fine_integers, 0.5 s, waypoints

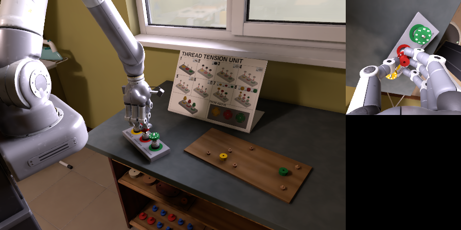R 431 76 863, 0 0 -100, -90 -43 0, 21, tips 0 -20 175, 30 10 175, 0 24 179, -30 9 175. Camera -31 -678 1406, 54 66 -51, 74 -67 -9
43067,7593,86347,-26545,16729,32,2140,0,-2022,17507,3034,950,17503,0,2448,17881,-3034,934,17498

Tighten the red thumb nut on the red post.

42981,7300,86350,-17817,25879,44,625,0,-500,16894,3034,936,17506,0,666,17374,-3034,833,17498
